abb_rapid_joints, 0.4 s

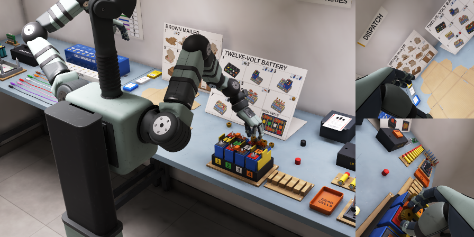R joints 131 -13 8 97 43 -38 85, 494 -244 128, 0 0 -100, -9 -100 0, 25, tips 13 21 104, 20 59 106, 5 59 105, -8 34 54. L joints 170 60 50 103 84 -19 -53, 434 361 400, 0 0 -100, -100 0 0, 81, tips 13 10 103, 18 -89 104, 3 -89 105, -11 -90 102. Torso joints 740. Base. Camera -821 -1018 1087, 66 57 -50, 63 -78 -6
T_ROB_R: MoveAbsJ [131.1,-13.4,8.4,97.0,42.5,-38.4,85.3], vmax, fine, tool0;
T_ROB_R: g_MoveTo 25.2;
T_ROB_R: Set_thumb [12.6,20.8,104.3];
T_ROB_R: Set_index [20.4,58.6,105.6];
T_ROB_R: Set_middle [4.9,58.6,104.9];
T_ROB_R: Set_ring [-8.2,34.1,54.0];
T_ROB_L: MoveAbsJ [170.0,59.8,50.3,103.1,84.4,-19.3,-53.0], vmax, fine, tool0;
T_ROB_L: g_MoveTo 80.6;
T_ROB_L: Set_thumb [12.6,10.3,103.3];
T_ROB_L: Set_index [17.7,-89.0,104.3];
T_ROB_L: Set_middle [3.4,-89.5,105.3];
T_ROB_L: Set_ring [-10.5,-90.1,102.1];
Set_torso [739.8];
Set_base [0.0,0.0,0.0];

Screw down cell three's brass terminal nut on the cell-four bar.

T_ROB_R: MoveAbsJ [141.2,-7.8,5.8,119.5,26.1,3.5,48.5], vmax, fine, tool0;
T_ROB_R: g_MoveTo 25.4;
T_ROB_R: Set_thumb [12.7,20.7,104.4];
T_ROB_R: Set_index [20.4,58.2,105.5];
T_ROB_R: Set_middle [4.9,59.3,105.1];
T_ROB_R: Set_ring [-8.2,34.0,55.4];
T_ROB_L: MoveAbsJ [169.9,59.6,50.4,102.9,84.4,-19.4,-53.1], vmax, fine, tool0;
Set_torso [739.0];
